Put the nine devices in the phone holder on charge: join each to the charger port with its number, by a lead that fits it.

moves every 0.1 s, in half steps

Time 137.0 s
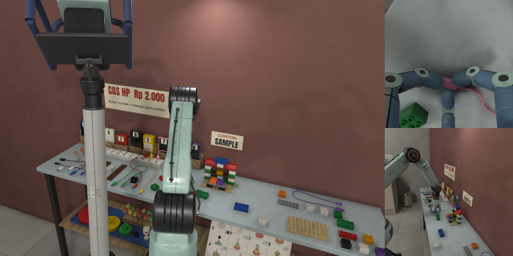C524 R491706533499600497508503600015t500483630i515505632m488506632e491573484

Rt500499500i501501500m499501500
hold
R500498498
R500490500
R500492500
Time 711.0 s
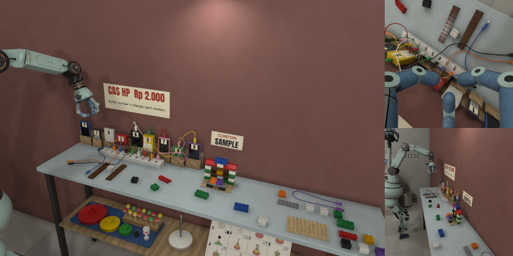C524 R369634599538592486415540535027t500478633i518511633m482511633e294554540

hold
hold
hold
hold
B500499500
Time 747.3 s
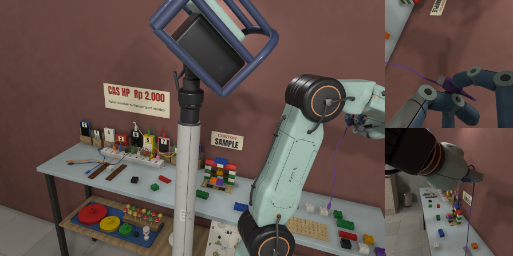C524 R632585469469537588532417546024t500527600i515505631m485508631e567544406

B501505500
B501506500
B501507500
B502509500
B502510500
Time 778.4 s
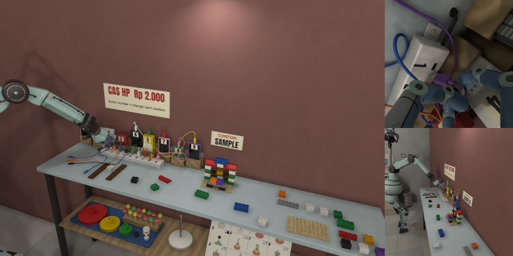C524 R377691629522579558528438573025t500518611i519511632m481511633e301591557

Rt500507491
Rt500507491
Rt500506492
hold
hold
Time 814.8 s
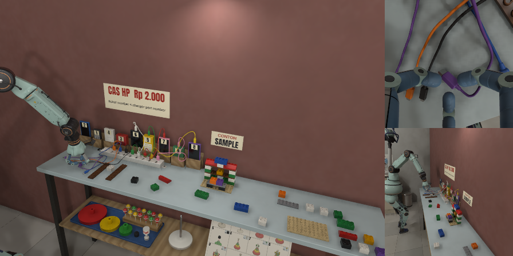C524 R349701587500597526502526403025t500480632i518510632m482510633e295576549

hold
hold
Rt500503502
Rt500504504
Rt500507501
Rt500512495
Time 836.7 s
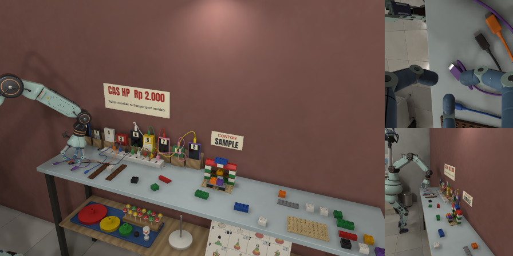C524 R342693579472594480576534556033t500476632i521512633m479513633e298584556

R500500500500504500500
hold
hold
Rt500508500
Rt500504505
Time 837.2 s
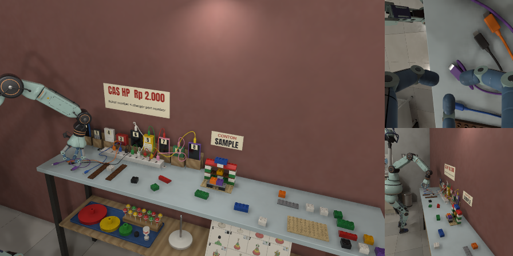C524 R342693579472594480577534554031t500479633i521512633m479513633e298584556

Rt500508500
Rt500512495
Rt500512495
Rt500511495
Rt500511494
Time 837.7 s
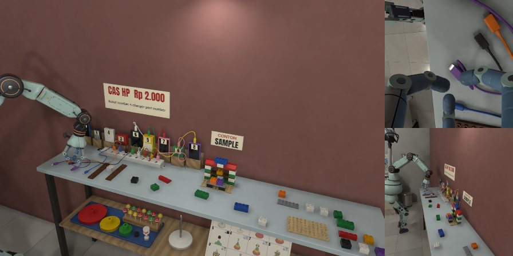C524 R342693579472594480577534554021t500494629i521512633m479513633e298584556

Rt500511493
Rt500510493
Rt500510492
Rt500509492
Rt500509492
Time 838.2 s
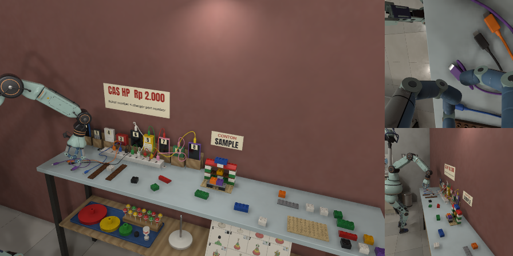C524 R342693579472594480577534554023t500510617i521512633m479513633e298584556

Rt500508493
Rt500508492
Rt500508492
Rt500507492
Rt500507492
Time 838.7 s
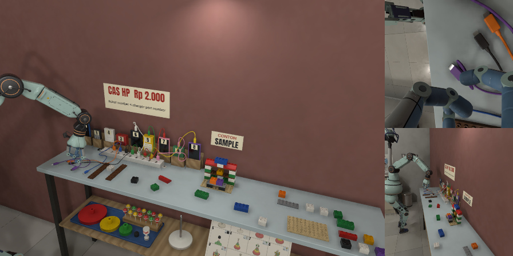C524 R342693579472594480577534554031t500522605i521512633m479513633e298584556

Rt500506492
hold
Rt500503498
hold
Rt500501502
Rt500501503
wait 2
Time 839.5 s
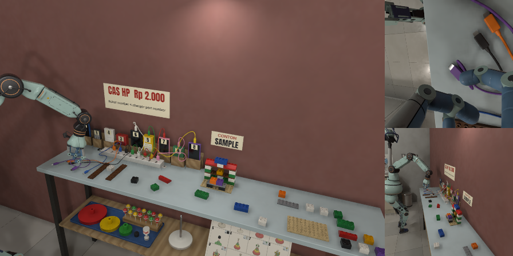C524 R342693579472594480577534554035t500528602i521512633m479513633e298584556

R509506485508500489500
R515514474514502478500
R510522477519502473500
R504530491519502473500
R497528504517502477500
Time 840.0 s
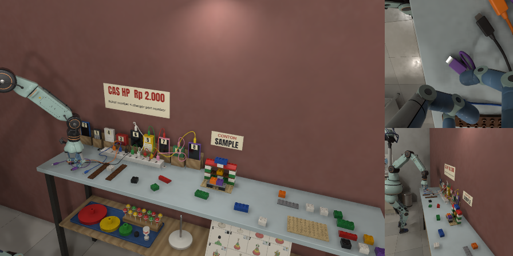C524 R345699575491599494582511556036t500528603i521512633m479513633e294577551

R492522513512502482500
R487516518
R486510520
R492506513
hold
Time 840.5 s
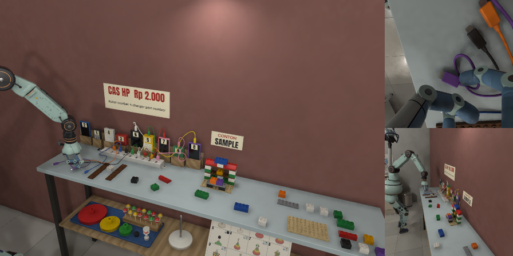C524 R342702579497600498583504556035t500528603i521512633m479513633e292575553

hold
hold
Rt500493515
hold
Rt500492515
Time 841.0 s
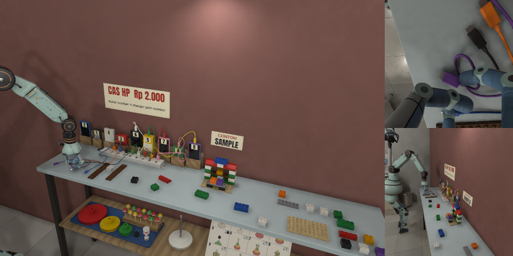C524 R343702579497600498583504556032t500523616i521512633m479513633e292575553

Rt500491514
Rt500493510
Rt500495506
Rt500498503
hold
Rt500499501
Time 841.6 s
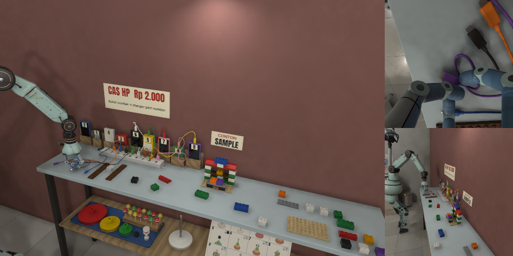C524 R343702579497600498583504556026t500515628i521512633m479513633e292575553

Rt500500499
Rt500500498
hold
Rt500500498
Rt500501498
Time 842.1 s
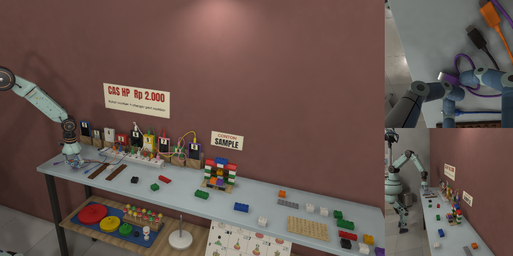C524 R343702579497600498583504556026t500514626i521512633m479513633e292575553

hold
hold
Rt500494506
hold
Rt500494505
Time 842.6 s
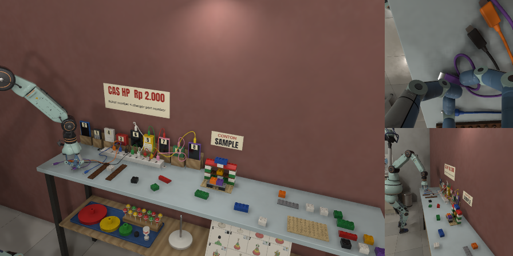C524 R343702579497600498583504556023t500510630i521512633m479513633e292575553

hold
Rt500499501
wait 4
R496504501497490504500
R492508501495482507500
R494510499495486507500
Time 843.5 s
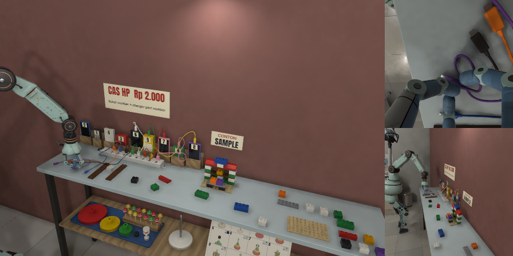C524 R342703579495600496579507561022t500509631i521512633m479513633e292576554

R501510496
R505508495
R505506495
R503504494
R503504494
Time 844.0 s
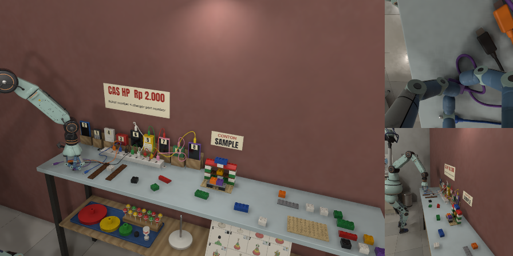C524 R342705578493600495577509563022t500509631i521512633m479513633e294578554

R503504496
R502504498t500500499
R500504498t500499499
hold
R496502497t500500499
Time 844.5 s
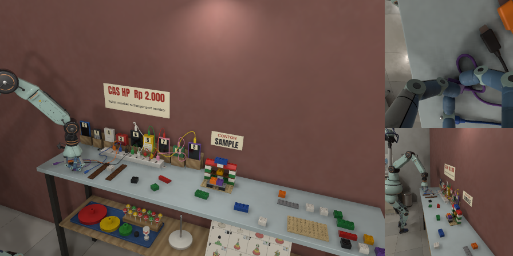C524 R343706577493600495577509563022t500508630i521512633m479513633e294579554

R495502493
R496500487t500501500
R495500485t500501499
R495500485t500501500
R495500485t500500501
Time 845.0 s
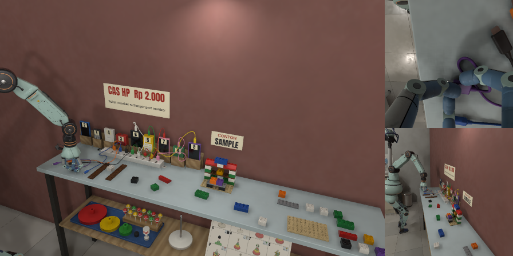C524 R341706574493600495577509563023t500510628i521512633m479513633e294577552

R494500487
R496500489
R499500494t500499501
Rt500499500
hold
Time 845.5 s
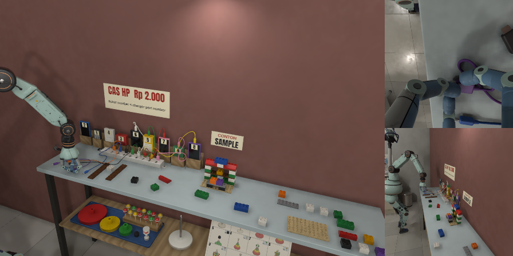C524 R340706572493600495577509563023t500509630i521512633m479513633e294576551

Rt500499499
Rt500499500
Rt500500501
hold
R500500500500494500500
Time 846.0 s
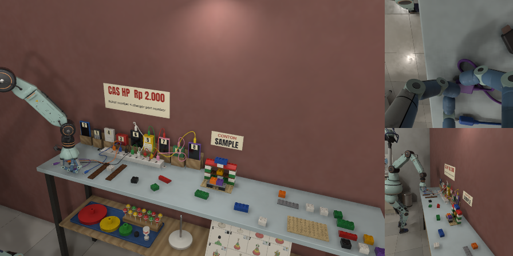C524 R340706572493600495577509563022t500509630i521512633m479513633e294576552

R500500498500482500500t500501500
R502502498500472500500t500501498
R502502498500468500500t500500499
R502500498500468500500t500498500
R502500498500468500500t500499501
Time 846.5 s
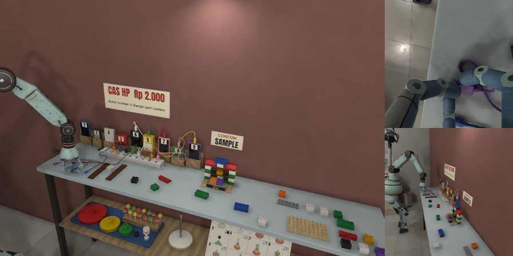C524 R341706571495600493560509580023t500509629i521512633m479513633e294576552

R504500499500470500500
R504500499500470500500t500500501
R502500498498470500500t500501501
R502500498498468498500t500500501
R502500498500474498500t500501500
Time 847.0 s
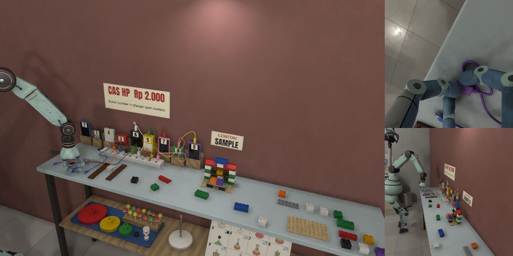C524 R342706571497600492534509593023t500509630i521512633m479513633e293576552

Rt500500499
R500502498t500499500
Rt500499500
hold
Rt500505495
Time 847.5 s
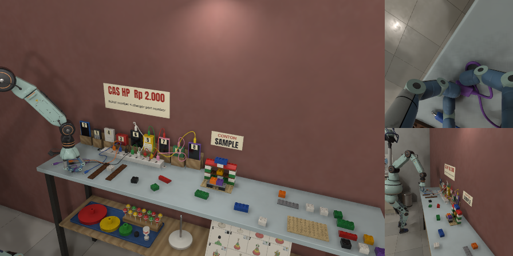C524 R342706570498600492529508595023t500509629i521512633m479513633e293576552

Rt500509492
hold
Rt500504496
Rt500499500
hold
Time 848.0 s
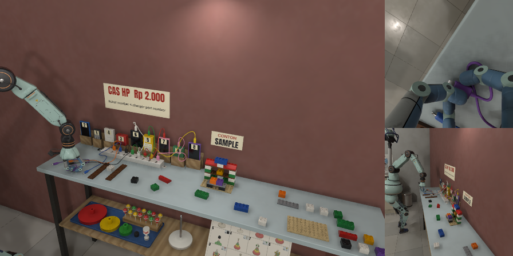C524 R342706570498600492529508595028t500517622i521512633m479513633e293576552

hold
Rt500499501
hold
hold
hold
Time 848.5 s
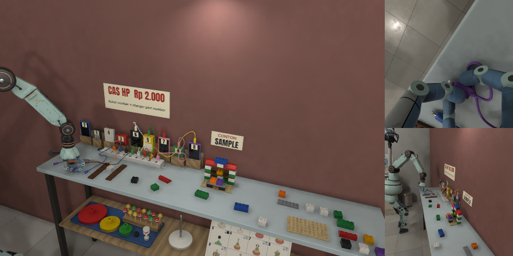C524 R342706570498600492529508595027t500515623i521512633m479513633e293576552

R502502500493490503500
R504502503489484504500
R503502505487492504500
R503502505487504504500
R503502507487506502500
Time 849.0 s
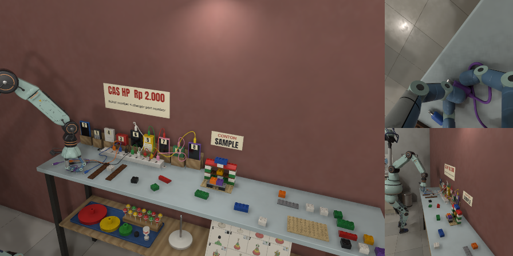C524 R343706571495598483524517596027t500515623i521512633m479513633e294579555

R504500509489502502500
R504500513489498502500
R502500513489496502500
R502500513494496501500
R502502511496496501500
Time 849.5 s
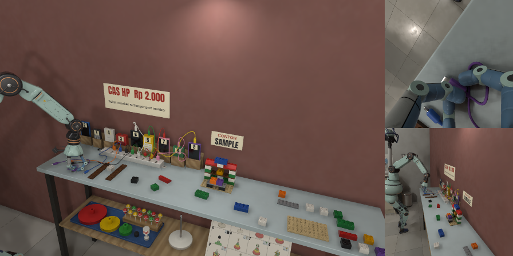C524 R343706574494597475522526594026t500515623i520511632m479513633e295583558

hold
hold
Rt500500499
hold
Rt500500499
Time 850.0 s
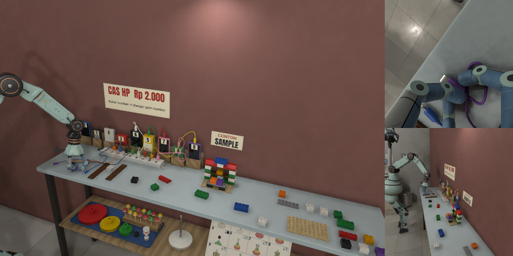C524 R344706574494596474521527594026t500515622i520511632m479513633e295584559

hold
Rt500500501
R500500500496498499500
R500500502492498501500
R498500502489498502500
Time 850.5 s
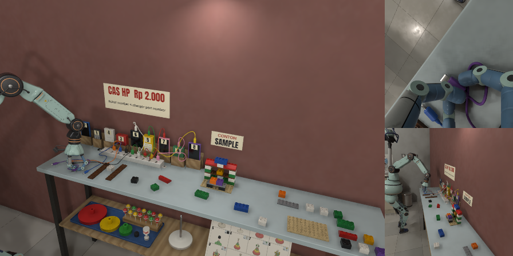C524 R344706574494596471520530593026t500515623i520511632m479513633e295584560

R498502500491498502500
hold
R500502500498500500500t500500498
R500502500498500500500t500499499
Rt500500498
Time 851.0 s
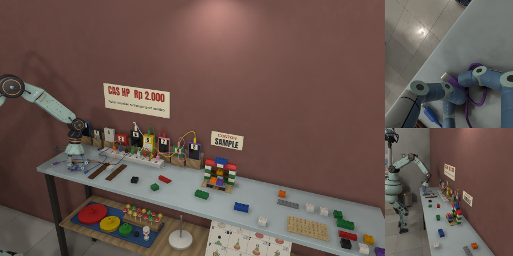C524 R343706574493594467519534592026t500515621i519511632m479513633e295586561

Rt500500501
Ri496498501m504498501
hold
Rt500500501i493496495m507496495
Rt500500501i493496495m507495495
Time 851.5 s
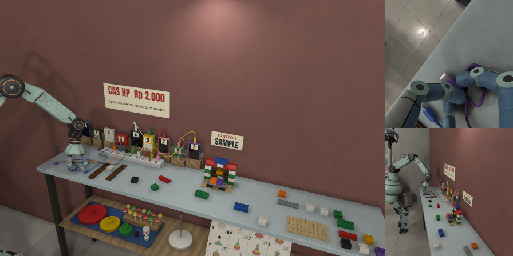C524 R343706574493594467519534592020t500515622i516509632m482511633e295586561

Ri493496495m507496495
Ri493497495m507496495
Rt500500499i492498495m508498495
Rt500499499
Ri493499495
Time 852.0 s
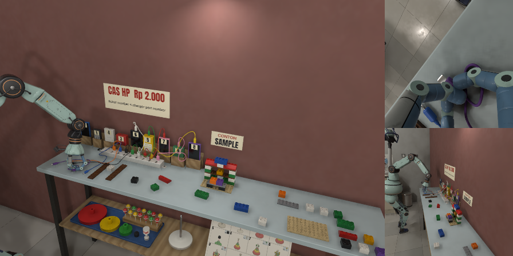C524 R343706574493594467519534592017t500515621i515506629m483507631e295586561

hold
Rt500500501
hold
hold
Rt500501500
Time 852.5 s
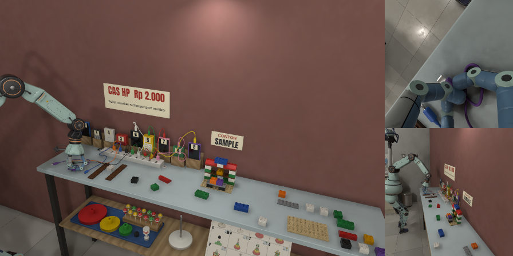C524 R343706574493594467519534592017t500515622i515506628m483507631e295586561

Rt500509490
hold
hold
hold
hold
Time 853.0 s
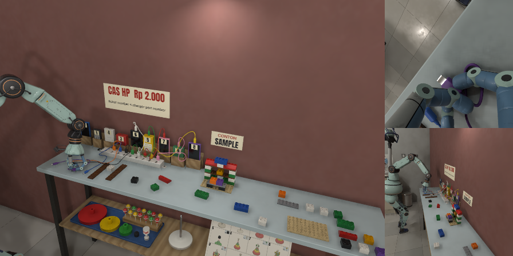C524 R343706574493594467519534592022t500524612i515506628m483507631e295586561

hold
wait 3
Rt500504494
Rt500504492
hold
hold
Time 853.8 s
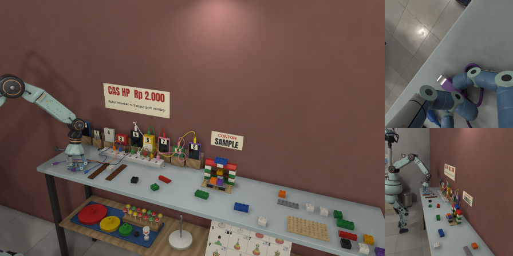C524 R343706574493594467519534592025t500528605i515506628m483507631e295586561

Rt500500498
Rt500500498
Rt500500498
hold
hold
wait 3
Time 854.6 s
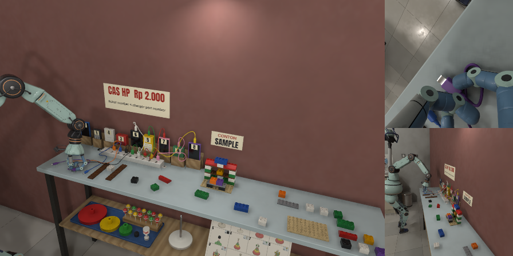C524 R343706574493594467519534592025t500528602i515506628m483507631e295586561

Rt500499499i495500501m505500501
hold
Rt500499499
Rt500500498m505499499
Rt500500499i495499499m505499499
hold
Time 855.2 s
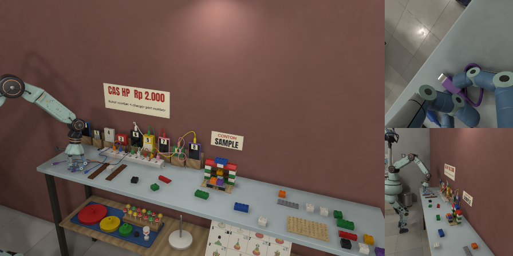C524 R343706574493594467519534592024t500527599i514506631m484507634e295586561

hold
hold
hold
R500488500
R502470502
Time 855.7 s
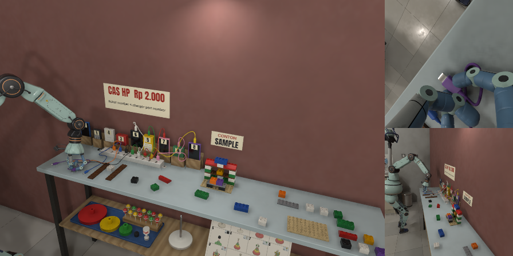C524 R343704574493594467519534592024t500527599i514506632m484507634e295585561

R502452509498500502500
R503438519496500501500
R502432531489500502500
R504426543483500503500
R504424545477500504500
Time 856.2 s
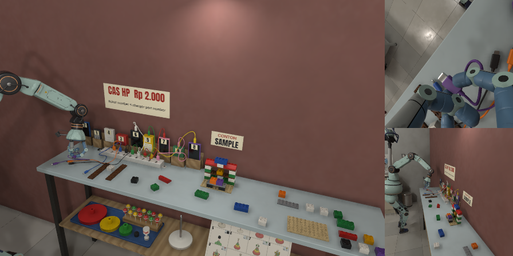C524 R344686582492590458518543589024t500527599i514506632m484507634e291583562

R504426543477500506500
R506434536479500506500
R505442529483500505500
R506454523487500502500
R503466517492500501500
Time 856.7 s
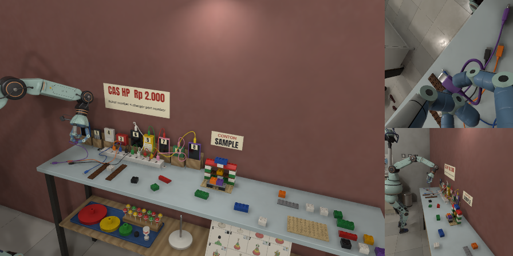C524 R346670590489583445516556581024t500527599i514506632m484507634e292590568

R502482509
hold
hold
hold
hold
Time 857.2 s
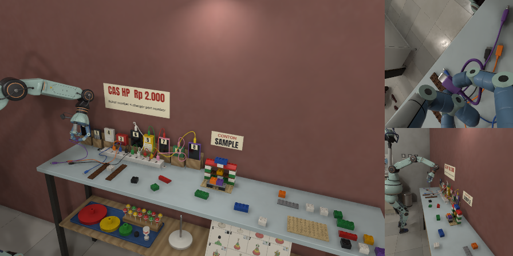C524 R346668590489582444516557580024t500527599i514506632m484507634e292592569

hold
hold
hold
R498502512516498511500
R494504521533494520500
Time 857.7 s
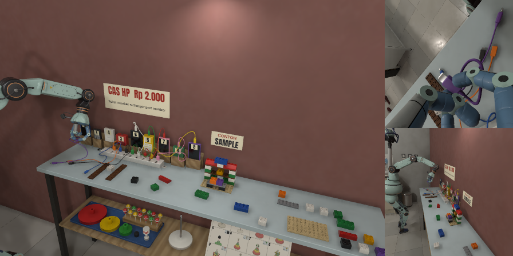C524 R346669592485586450512551585024t500527599i514506632m484507634e292591568

R496502524543492522500
R496502522545492522500
R498504522547492521500
R500506522547494519500
R500506520548496517500
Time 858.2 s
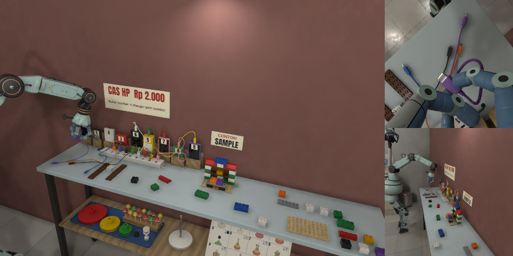C524 R344671600470594487500514599024t500527599i514506632m484507634e295585560

R499506518550498515500
R499506518550500513500
R500508520551500511500
R502508521551504507500
R502508521552508504500
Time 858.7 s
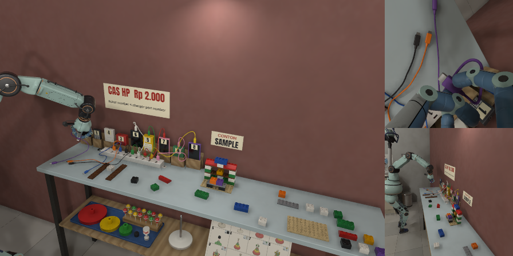C524 R344672607461587530501468595024t500527599i514506632m484507634e298581552

R502508523551512499500
R502510523549516497500
R505510525547518490500
R507512526543522486500
R511512527538528481500
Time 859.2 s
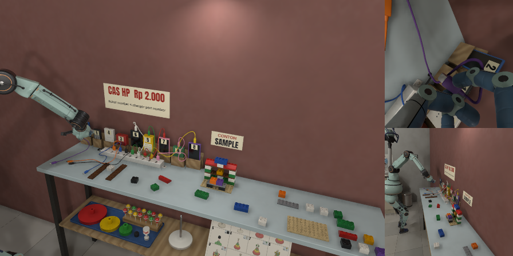C524 R346675614476568569511431572024t500527599i514506632m484507634e298577547

R514514525533530476500
R520516526524532468500
R524518527515534464500
R529520528505534462500
R534522527497532461500
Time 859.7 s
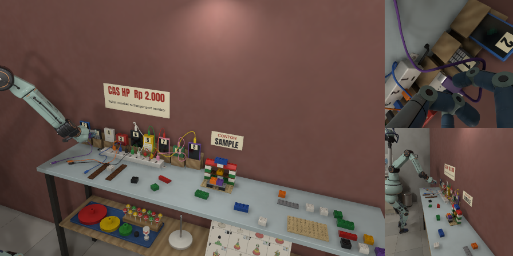C524 R354679622518558580505419558024t500527599i514506632m484507634e293574549

R538524523493524470500
R539524521495514481500
R535518519498508489500
R528514513501504494500
R515508507
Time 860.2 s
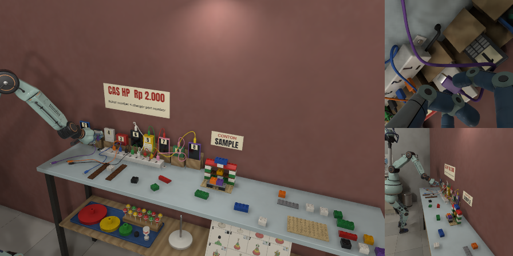C524 R363684626533557576500420560024t500527599i514506632m484507634e294579555

hold
R500500500
hold
R504500501
R518506503502500500500
R536514505504498499500
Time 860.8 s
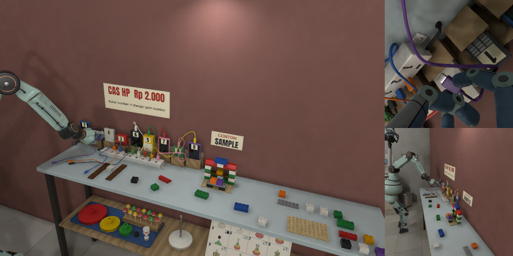C524 R365684627533556576500419559024t500527599i514506632m484507634e296581555

R548524507507498497500
R548528507509498498500
R538530503508498499500
R524528500506500499500
R510518500
